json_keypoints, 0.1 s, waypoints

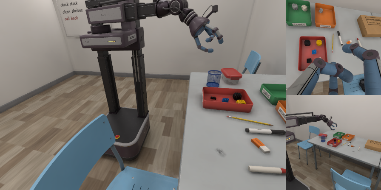R 318 744 322, 27 72 -65, 88 -45 -14, 43, tips 0 28 103, 26 15 147, -26 15 147. Camera 1057 650 455, -83 -31 -47, -31 95 -8
{"arm": {"points": [286.4, 657.7, 399.5, 290.2, 757.9, 326.4, 346.3, 729.3, 317.8], "thumb": [0.0, 28.4, 102.6], "index": [26.4, 15.1, 146.7], "middle": [-26.4, 15.1, 146.7]}}

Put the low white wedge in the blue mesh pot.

{"arm": {"points": [254.3, 666.7, 399.4, 255.2, 769.5, 330.0, 307.8, 738.9, 313.8], "thumb": [0.0, 28.4, 102.5], "index": [26.3, 14.9, 146.6], "middle": [-26.3, 15.0, 146.6]}}
